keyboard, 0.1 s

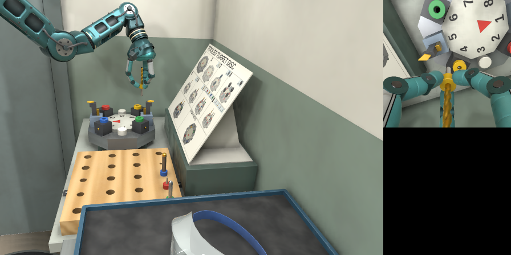R -161 326 1067, 0 100 1, -77 0 63, 15, tips 0 -14 152, 14 8 152, -14 8 152. Base. Camera 1387, 3 42 91, 100 -6 0

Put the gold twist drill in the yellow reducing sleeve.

> a6 f12 w9 x15
